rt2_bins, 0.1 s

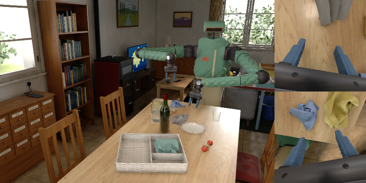R 592 -293 273, 0 0 -100, 42 -91 0, 61. L 696 -41 76, 35 -13 -93, -35 -94 0, 61. Base. Camera 2655 321 811, -87 -40 -30, -42 91 0

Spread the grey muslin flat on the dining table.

0 128 128 128 128 128 128 114 133 127 126 127 136 137 146 128 128 128
